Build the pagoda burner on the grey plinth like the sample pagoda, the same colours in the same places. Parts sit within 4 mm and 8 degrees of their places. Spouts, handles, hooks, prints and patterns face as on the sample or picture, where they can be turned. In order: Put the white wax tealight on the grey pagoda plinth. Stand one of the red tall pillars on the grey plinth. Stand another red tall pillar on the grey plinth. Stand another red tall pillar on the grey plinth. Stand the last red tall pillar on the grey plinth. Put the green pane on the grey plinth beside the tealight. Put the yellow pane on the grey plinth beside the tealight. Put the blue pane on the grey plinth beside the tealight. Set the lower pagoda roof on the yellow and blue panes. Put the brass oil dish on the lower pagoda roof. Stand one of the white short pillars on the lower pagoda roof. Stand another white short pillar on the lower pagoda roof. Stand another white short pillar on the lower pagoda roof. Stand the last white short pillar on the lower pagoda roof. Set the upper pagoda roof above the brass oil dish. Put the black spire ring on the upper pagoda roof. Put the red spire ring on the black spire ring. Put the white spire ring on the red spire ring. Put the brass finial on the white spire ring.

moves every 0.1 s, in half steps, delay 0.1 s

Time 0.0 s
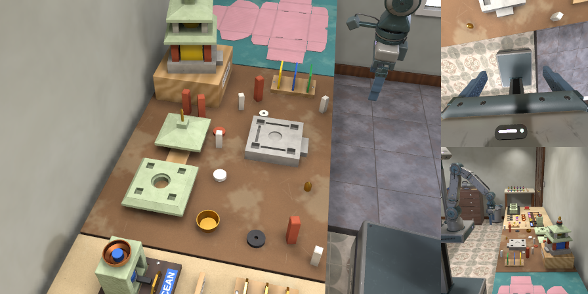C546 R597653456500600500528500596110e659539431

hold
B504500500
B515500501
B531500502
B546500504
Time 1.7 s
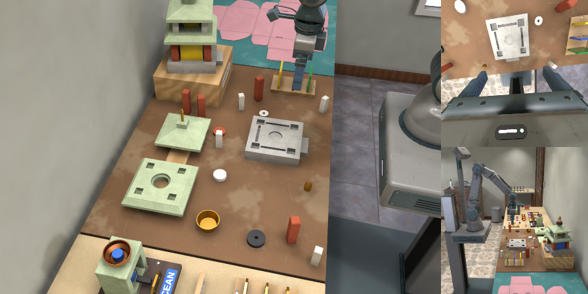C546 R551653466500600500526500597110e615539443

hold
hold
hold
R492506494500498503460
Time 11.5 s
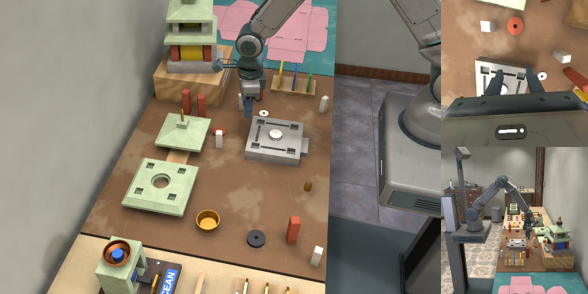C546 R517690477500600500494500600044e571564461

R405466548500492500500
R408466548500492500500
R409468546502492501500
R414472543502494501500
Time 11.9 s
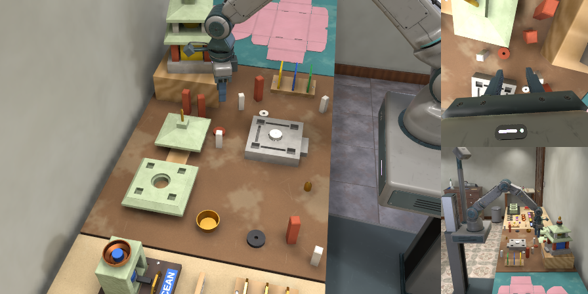C546 R498683487501600500488500599044e566571465

R431492535499494502500
R449514527
R473528515
R489528504502500501500
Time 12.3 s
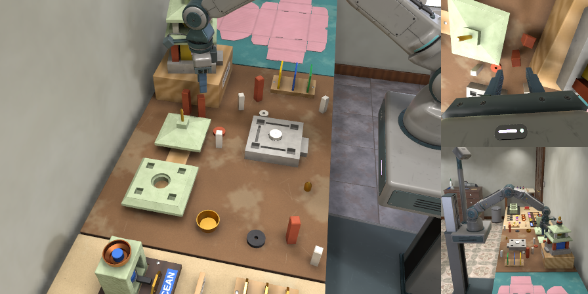C546 R486683494501600500485501599044e559582469

R497518500
R500506500
hold
hold
hold
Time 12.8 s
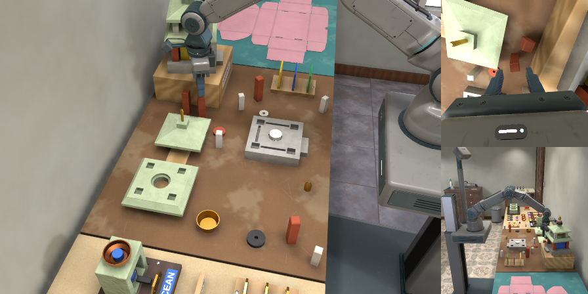C546 R485686495500600500485500599044e557585470

R500512500500498500500
R499524502500494500500
R499542502
R500550503500496500500
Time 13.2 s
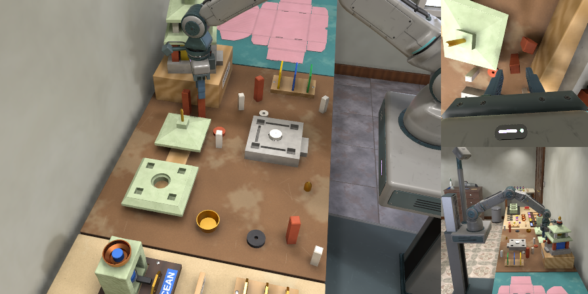C546 R485689495500600500482500598044e557586470

R502546501
R500534500
R500516500
R500506500
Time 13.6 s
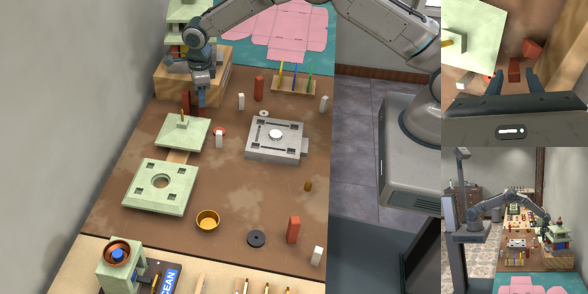C546 R485698495500600500481500598044e554591471

hold
R500500500500500500467
hold
hold
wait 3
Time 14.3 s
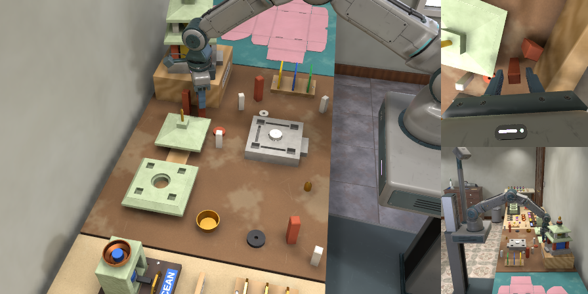C546 R485698495500600500481500598042e554592471

hold
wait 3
R500486500
R504474498
R516466495500504500500
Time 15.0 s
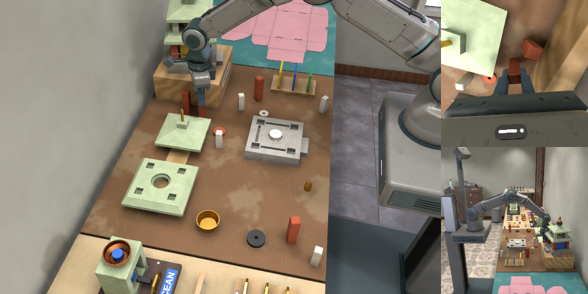C546 R485697495501600500481500598021e554591471

R536468489500510500500
R561468483500516500500
R583470477500520500500
R596470473500524500500
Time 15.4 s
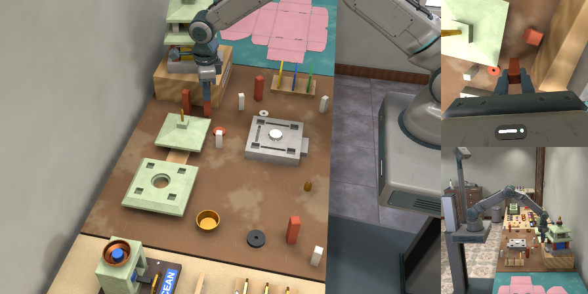C546 R491691493500600500487500599021e559582469

R603470470500526500500
R604470469500526497500
R603472470500526497500
R591474474498524499500
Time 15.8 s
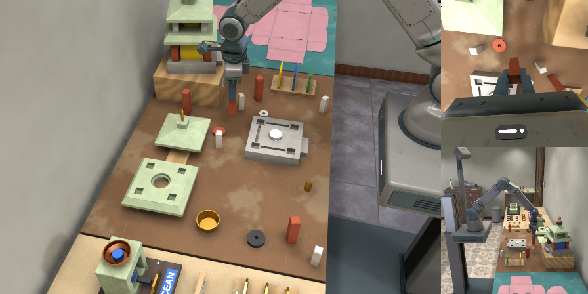C546 R512685486500600501505499600021e571566464

R578480477500520500500
R558496484500514500500
R540512488500510497500
R520524493
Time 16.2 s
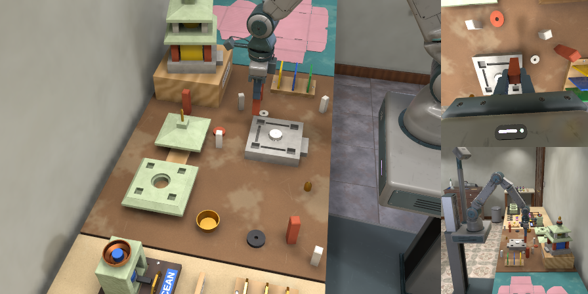C546 R528682481500600501519500598021e580556459

R510526497
R504518498
hold
hold
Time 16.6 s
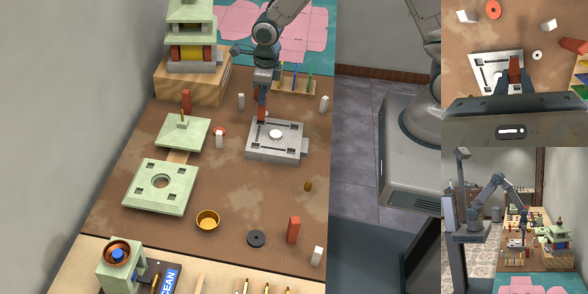C546 R531686480501600500521500598021e579557460

hold
R499502502
R500506500500500503500
R500510500
R500510500
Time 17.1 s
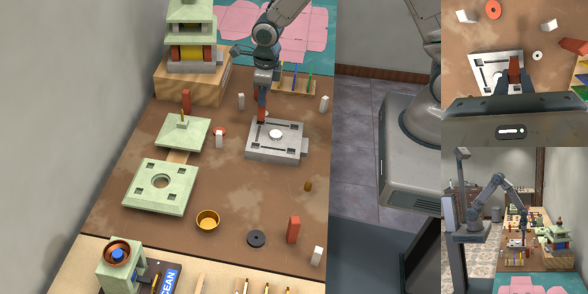C546 R531687480500600500521500598021e578558460

R500510500
R500510500
R500510500
R500510500
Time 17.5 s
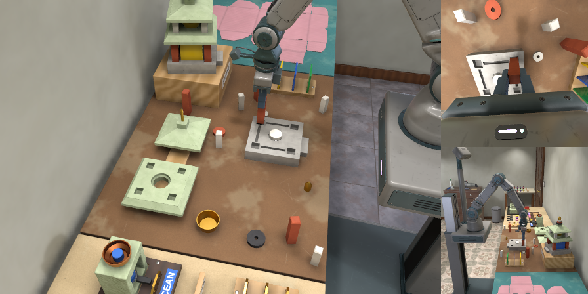C546 R531689480500600500521500598021e577559461

R500510500
R500508500
R500508500
R500510500
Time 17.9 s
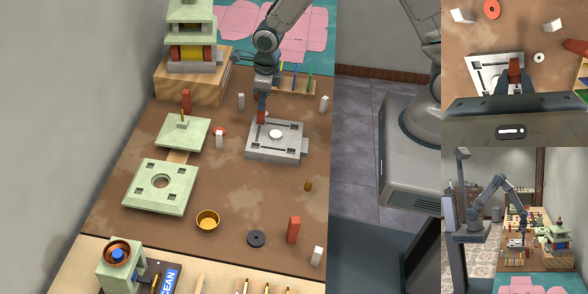C546 R531691480500600500521500598021e576560461

R500508500
hold
hold
R500502500500500500515
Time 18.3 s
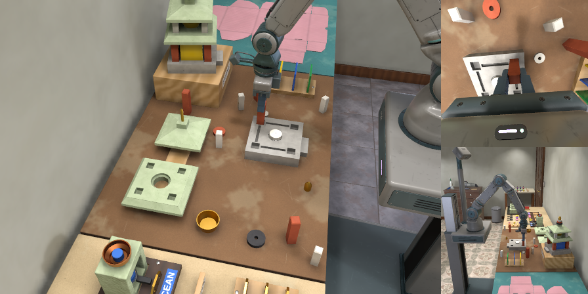C546 R531693480500600500521500598021e575561461

hold
hold
hold
R502492501
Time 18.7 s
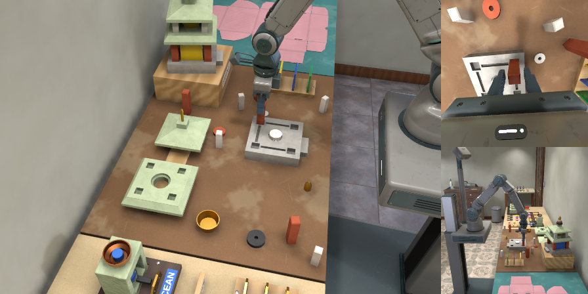C546 R531693480500600500521500598036e575561462

R500480500
R501462506
R500448513
R502450524500494500508
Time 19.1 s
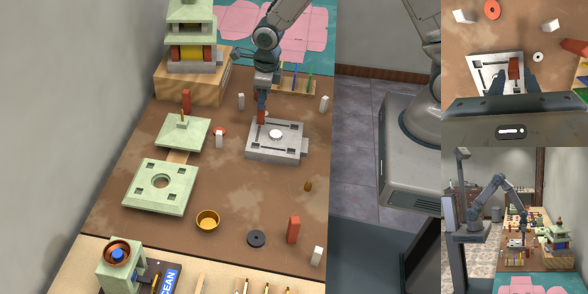C546 R531688481500600500521500598036e577559461

R501468531500482500500
R501486541500470500500
R500496556500462500500
R501498568500460500500
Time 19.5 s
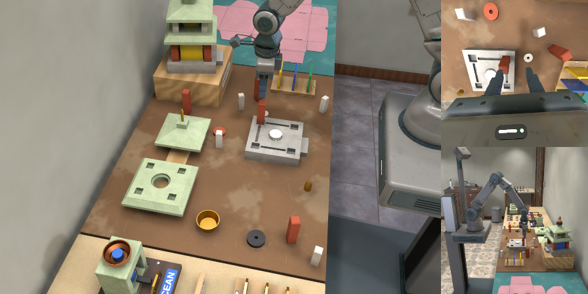C546 R531682488500600500507500600044e582556463

R501498574500460500500
R500496573500460500500
R503496572500458500500
R501498571500458500500
